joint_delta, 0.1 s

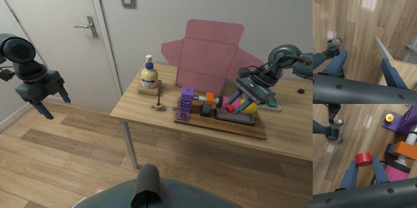R joints 98 68 -102 97 -67 77 -82, 447 -307 159, -4 37 -93, 95 29 8, 32. L joints 110 61 -113 100 99 -84 -70, 461 329 180, 0 0 -100, 96 -28 0, 74. Torso joints 370. Base. Head -3 44. Camera 111 -4 521, 71 -3 -70, -5 -100 0

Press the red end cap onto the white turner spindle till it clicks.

R468595523437596500461469 B500500500
